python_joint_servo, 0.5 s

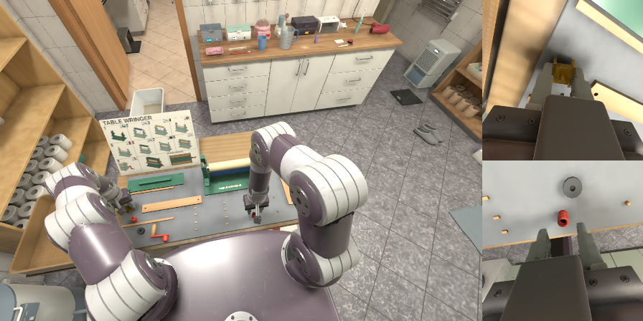R joints -14 26 74 80 17 1 -3, 310 -126 956, -1 0 -100, 0 -100 0, 40. L joints 33 77 19 57 0 26 -15, 448 444 899, 0 0 -100, 31 -95 0, 29. Torso joints 945. Base. Camera 13 -11 1808, 55 -10 -83, -18 -98 0
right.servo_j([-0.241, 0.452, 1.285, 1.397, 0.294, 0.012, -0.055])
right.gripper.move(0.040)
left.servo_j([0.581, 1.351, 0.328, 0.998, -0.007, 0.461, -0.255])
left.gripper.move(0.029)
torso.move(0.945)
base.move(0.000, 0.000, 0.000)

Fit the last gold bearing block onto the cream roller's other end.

right.servo_j([-0.240, 0.451, 1.287, 1.397, 0.293, 0.012, -0.056])
left.servo_j([0.477, 1.007, 0.407, 1.272, -0.013, 0.446, -0.198])
left.gripper.move(0.019)
